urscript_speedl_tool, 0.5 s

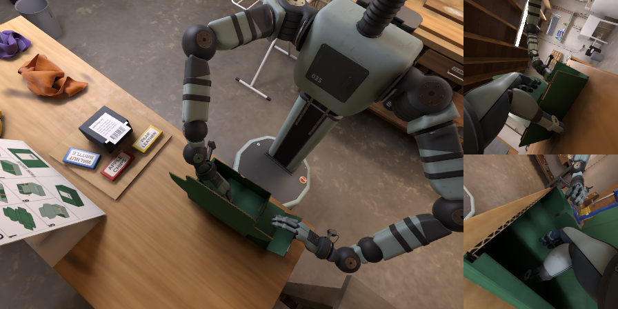R 42 791 247, -4 100 -7, 81 -1 -58, 73, tips 11 -4 104, 17 82 106, 3 82 105, -11 83 102. L 243 754 123, -72 66 20, 51 71 -48, 81, tips 13 11 103, 18 -89 104, 3 -89 105, -10 -90 102. Base. Camera 805, 10 89 44, 99 -11 0

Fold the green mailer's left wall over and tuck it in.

speedl(in_tool([0.000, 0.000, 0.000, 0.00, 0.00, 0.00]), a=5) # right
rq_move(23) # right
set_thumb([0.000, 0.000, 0.000]) # right
set_index([0.000, 0.000, 0.000]) # right
set_middle([0.000, 0.000, 0.000]) # right
set_ring([0.000, 0.000, 0.000]) # right
speedl(in_tool([-0.009, -0.067, 0.009, 0.00, 0.01, -0.01]), a=5) # left
rq_move(0) # left
set_thumb([0.000, 0.000, 0.000]) # left
set_index([0.000, 0.000, 0.000]) # left
set_middle([0.000, 0.000, 0.000]) # left
set_ring([0.000, 0.000, 0.000]) # left
set_base([0.000, 0.000, 0.000])
